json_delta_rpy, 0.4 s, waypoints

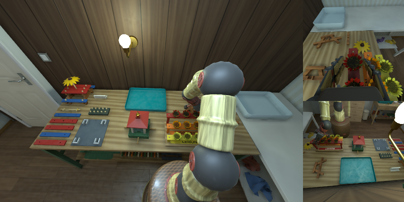R 386 -418 203, -26 -62 -74, -93 37 2, 66. Base. Camera 50 160 927, 63 -24 -74, -35 -94 0

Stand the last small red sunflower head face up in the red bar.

{"arm": {"position": {"x": 2.1, "y": 5.8, "z": 9.4}, "grip": 0.49}, "base": {"forward": -0.1, "left": 0.0, "turn_left": 0.0}}
